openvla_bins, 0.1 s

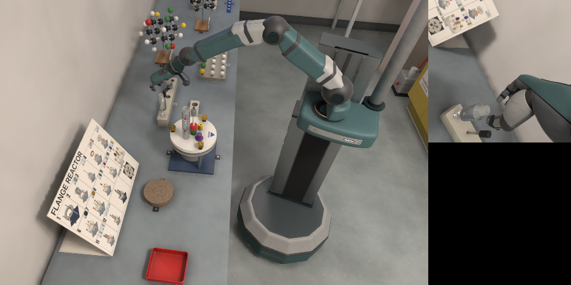R -239 -237 1485, -12 43 90, -99 3 -14, 21, tips 15 22 124, 15 72 126, 7 44 74. Base. Camera 1173, 5 -67 -74

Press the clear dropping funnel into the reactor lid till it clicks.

128 128 128 128 128 128 55 128 128 128 128 128 128 128 128 128 128 128 128
